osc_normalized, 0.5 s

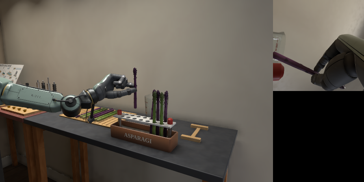R 199 -524 210, -5 -100 -1, 84 -4 54, 0, tips 19 44 149, 22 69 150, 8 54 78, -14 51 69. Base. Camera -639 -500 354, 98 -5 -18, -5 -100 0

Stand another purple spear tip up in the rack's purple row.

[-0.268, -0.161, 0.095, -0.059, 0.415, 0.261, 1.00, 0.000, 0.000, 0.000, 0.000, 0.000, 0.000, 0.000, 0.000, 0.000, 0.000, 0.000, 0.000, 0.000, 0.000, 0.000]
